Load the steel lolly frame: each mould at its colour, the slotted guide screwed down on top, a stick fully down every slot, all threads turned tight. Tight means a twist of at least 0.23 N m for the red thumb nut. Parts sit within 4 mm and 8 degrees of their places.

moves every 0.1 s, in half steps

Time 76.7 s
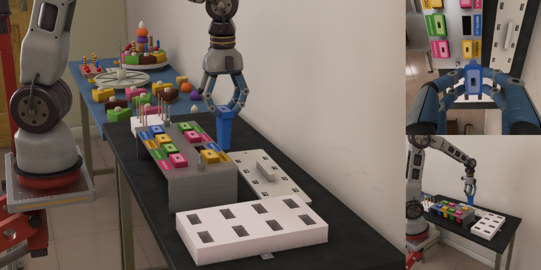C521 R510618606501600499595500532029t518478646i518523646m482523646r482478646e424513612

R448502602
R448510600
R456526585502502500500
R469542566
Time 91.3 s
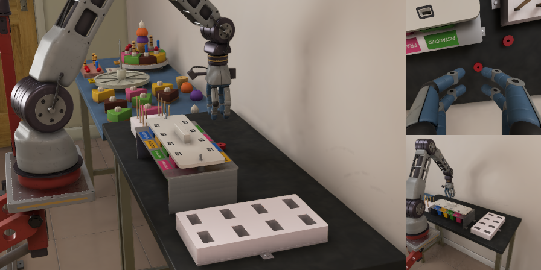C521 R510651688500600499478501598030t518477647i518523647m482523646r482477646e448529647

R513592524502480500500
R505570511
R501546504500498498500
R500520500
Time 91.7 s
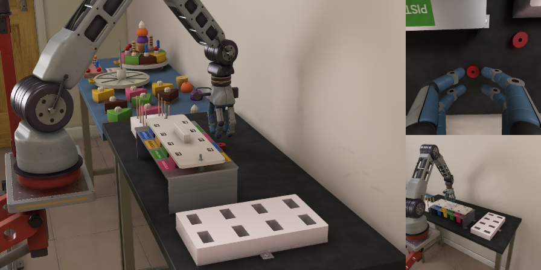C521 R512665692500600500470500595030t518477647i518523647m482523646r482477646e456536653

hold
hold
hold
R498508498t500502500i500498500
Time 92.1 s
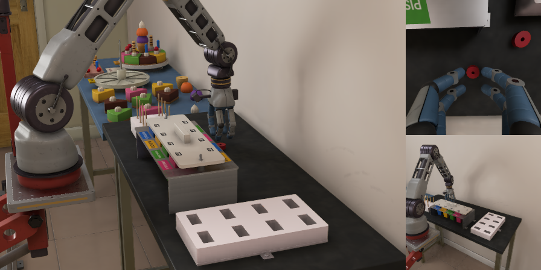C521 R512667692500600500470500595030t518477647i518523647m482523646r482477646e456537653

R496518497t500502499i500497499m500499500r500501500
R496530497t500505499i500492498m500494499r500506499
R496534497t500501500i500499500m500498501r500502501
R498532500t500499500
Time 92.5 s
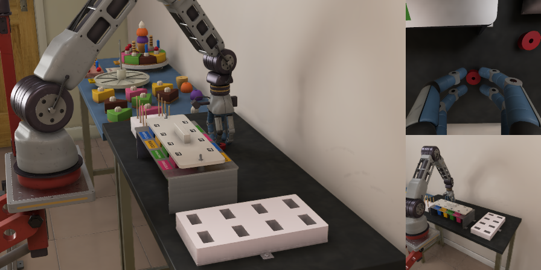C521 R511673691500600500470500595022t518481646i518518646m482520646r482480646e458539655

R500524500i500503501m500501501r500499501
Rt500499500
hold
R500500500
Rt500503500i500496500m500496500r500504500
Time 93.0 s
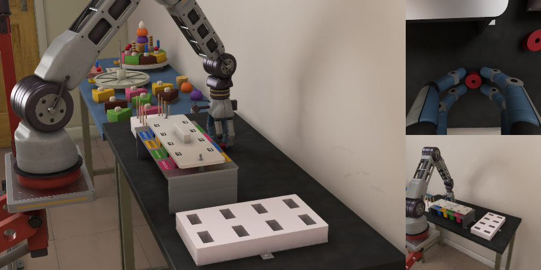C521 R511675691500600500470500595025t518479646i518520647m482521647r482479647e460540656

Rt500506500i500495500m500494500r500506500
Rt500509500i500495500
Rt500504500i500495500m500494500r500506500
Rt500505500i500495500m500495500r500506500
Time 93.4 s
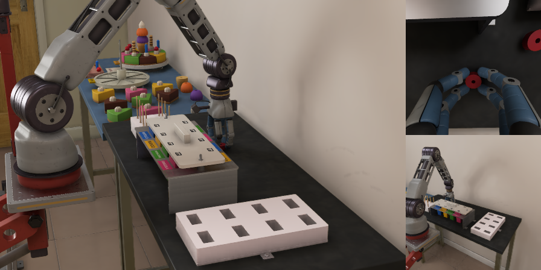C521 R511675691500600500470500595013t518487646i518515647m482515647r482485647e460541656

Rt500502499i500494498m500494498r500506498
Rt500501500i500499499m500498499r500502499
Rt500501500i500497499m500496499r500504499
Rt500505498i500494498m500492497r500508497
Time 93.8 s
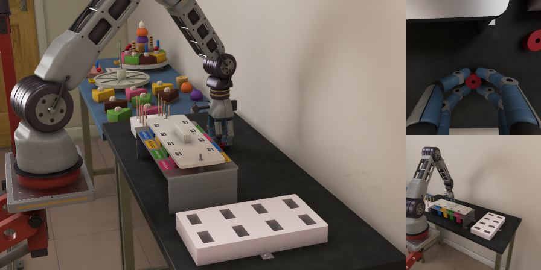C521 R511675691500600500470500595009t518488646i518512646m482513647r482488647e460541656

Rt500508497i500488496m500487495r500514495
Rt500509496i500487495m500486494r500515494
Ri500489495r500513494
Rt500505498i500492497m500490496r500510496
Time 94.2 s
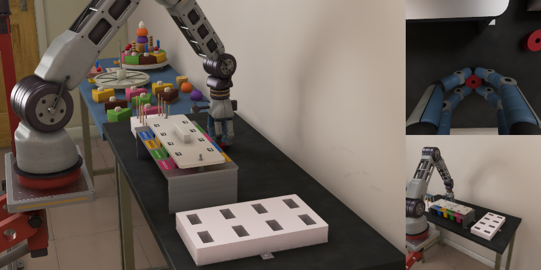C521 R511675691500600500470500595004t519490646i518510646m482511646r482490646e460541656

Ri500494498m500491497r500508497
Rt500504499
R500492500i500494498m500492497
R500476500i500494498r500508497
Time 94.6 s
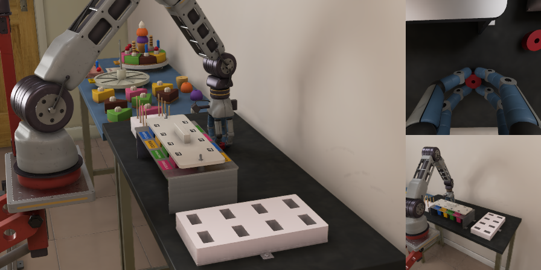C521 R511674691500600500470500595005t519490646i518510646m482511647r482489647e459540656

R500450500t499503498i500495498m500493497r500507497
R500422500t499502499i500496499m500494498r500506498
R499400494500498500500i500497499m500495498r500505498
R498390482500494500500
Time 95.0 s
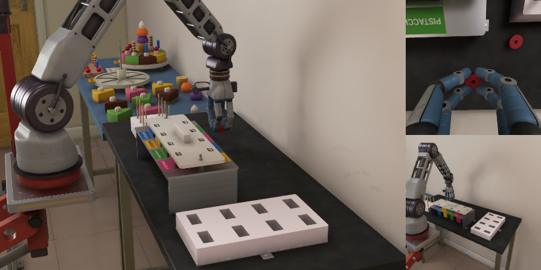C521 R511658690501600500469500595006t518489646i518511646m482511647r482489647e453533651

R495392463500490500500i500496498m500494498
R491400444500486502500
R488420424500480502500r500506497
R485440405500476500500t500504498i500495498m500492497r500507497
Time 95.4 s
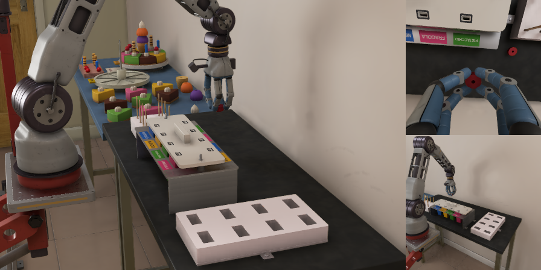C521 R509639678500600501458500591006t518489646i518511646m482511647r482489646e442523640

R482462393498472500500t500505498i500494498r500508497
R483480387498472500500m500491497r500509497
R483494385498470502500t500506497i500491496m500489495r500511495
R482498382498470502500t500505498i500492497m500490496r500509496
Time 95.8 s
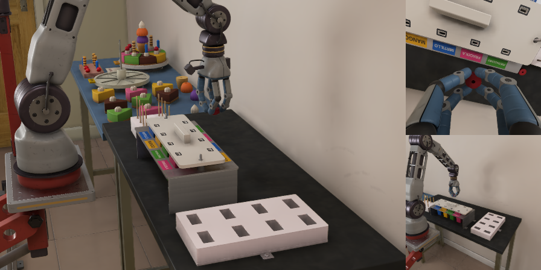C521 R506635655500600500440500580005t519490646i518510646m482511646r482489646e434517628

R482500382498470500500r500510496
R482500382500470500500t500506497i500491496m500489495r500511495
R483500385500470500500i500490496m500488495r500512495
R483502385498470502500
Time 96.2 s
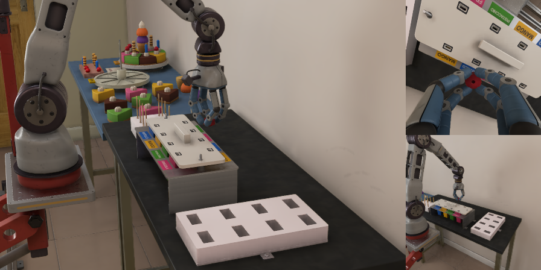C521 R502635631500600501425499566004t519490645i518510646m482511646r482490646e428514619

R482502382498470500500t499507498m500487495r500513495
R482502382498470500500t499508497i500489495m500486494r500514494
R483506387498470500500i500488495
R486512395498472502500t500507497i500489495m500487494r500513494
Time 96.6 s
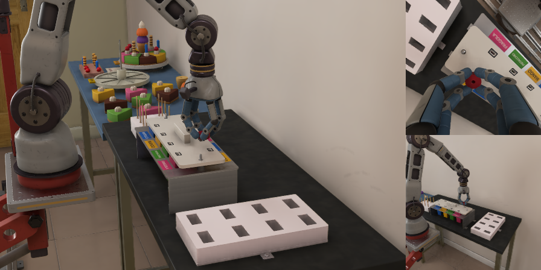C521 R499636607500600501413500549004t519490646i518510646m482510646r482490646e425513612

R488516414498478500500t500506497i500491496m500488495r500511495
R492520442498484500500t499505498i500492497m500490496r500510496
R496518471i500493497
R499510490t499503499i500496499m500494498r500506498
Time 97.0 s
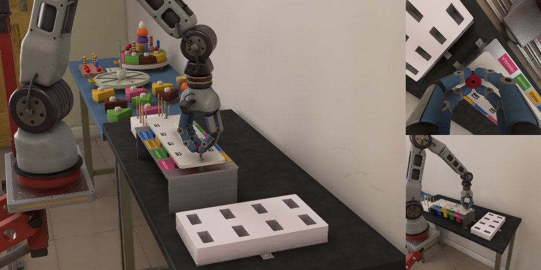C521 R497639596500600501409500540004t519490646i518510646m482511646r482489646e426514609

hold
R500500500498500500500t500503499
hold
Rt500502499i500496499m500494498r500505498
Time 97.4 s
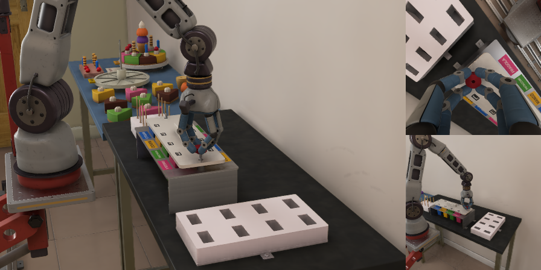C521 R497640596500600500409500540005t519489646i518511646m482511647r482489647e427514609

R500502500500504500500i500497499m500495498
R500506500500510500500
R502508498500518500500
R502510498500524500500
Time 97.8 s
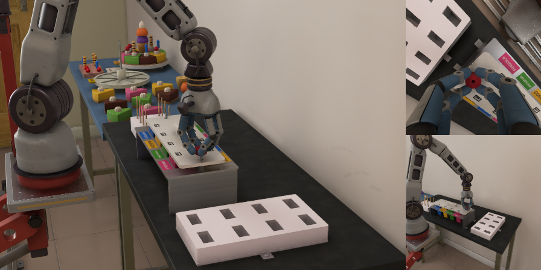C521 R497641596500600500412500548006t519489646i518511646m482511647r482489647e427514608

R500510500500528500500
R500510500500530500500
R500510500500532500500
R500510500500530500500
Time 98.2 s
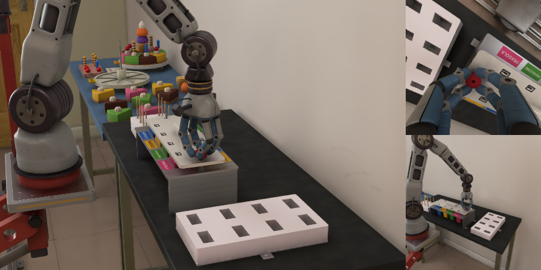C521 R497643596500600500425500566006t519489646i518511646m482511647r482489647e429515608

R500508500500524500500
hold
Rt499504499i501494498m501492497r501507498
R500500500500498500500t499505498i501492497m501490496r501509497
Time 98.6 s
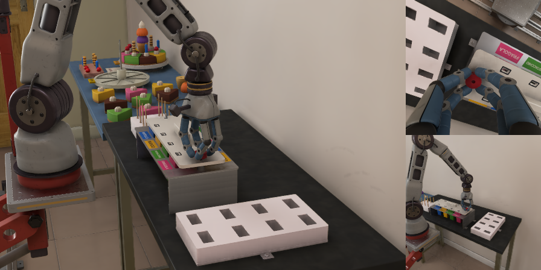C521 R497643596500600500430500572005t519489646i518510646m482511646r482490646e429515608

Rm501490496r501509497
Rm501490496
Ri501492497m501490496
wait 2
R500500500500542500500t500502499i501496498m501494498r501505498
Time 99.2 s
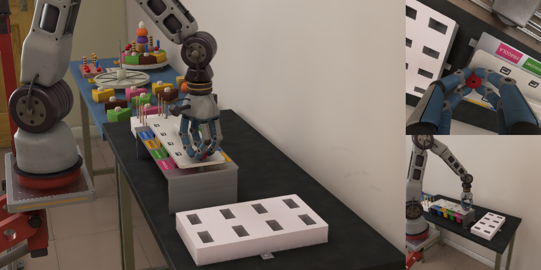C521 R497643596500600500431500572005t518490646i518510646m482511646r482490646e429515608

R500500500500586500500i501496498m501495498r501504498
R500502500500610500500i501497498m501495498r501504498
R500502500500610500500t499504498i501495498m501493497r501506498
R500500500500610500500t499505498i501493497m501491496r501508497
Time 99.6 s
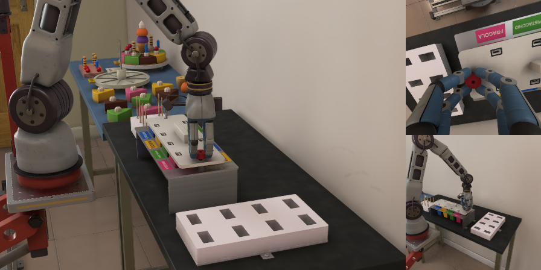C521 R497643596499600500499500600005t519489646i518510646m482511646r482489646e429515608

R500500500500612500500t499507497i501489496m501488495r501512496
R500500500500612500500t500508496i501488495m501487494r501513494
R500500500500610500500r501512495
R500500500500610498500t500508497i501490496m501487495r501512495
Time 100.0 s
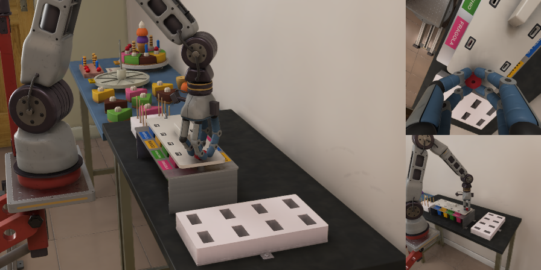C521 R497643596499600500569500572004t519490645i518510646m482511646r482490646e429515608

R500500500500612498500i501489495m501487494r501512495
R500500500502612500500
R500500500502610500500
R500500500500610500500t499506497i501490496m501488495r501511496
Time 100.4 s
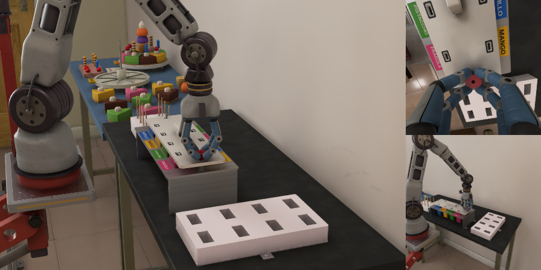C521 R497643596500600501600500502004t519490646i518510646m482511646r482490646e429515608

R500500500500612500500i501491496m501489495r501510496
R500500500500612500500i501492497m501490496r501509496
R500500500500612498500t499506498i501492497m501490496r501509496
R500500500500610498500i501491497m501489496r501510496
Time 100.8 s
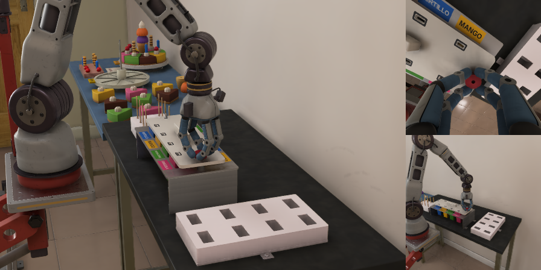C521 R497643596500600500572500431004t519490646i518510646m482511646r482490646e429515608

R500500500500610500500t499507497i501491496m501488495r501511496
R500500500500610500500t499506497i501491496m501489495r501510496
R500500500500612500500i501492497m501490496r501509497
R500500500500612498500t499505498i501493497m501491496r501508497
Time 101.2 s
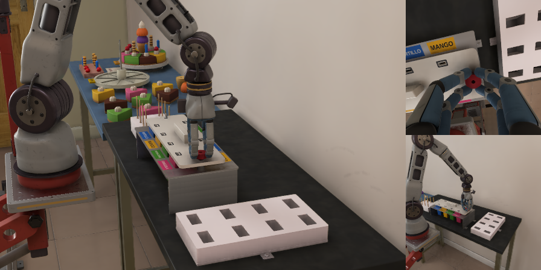C521 R497643596500600500503500400004t518490646i518510646m482511646r482490646e429515608

R500500500500612500500i501493497m501491496r501508497
R500500500500610500500i501493497m501490496r501509497
R500500500500610500500
R500500500500612498500
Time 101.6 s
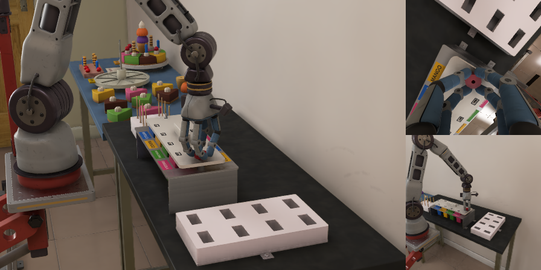C521 R497643596500600500432500427004t518489646i518510646m482511646r482490646e429515608

R500500500500612498500t500504498i501495497m501493497r501506497
R500500500500612500500t500501499i500498499m500497499r500502499
R500500500500602500500t500499500i500501500m500501500r500499500
R500500500500562500500
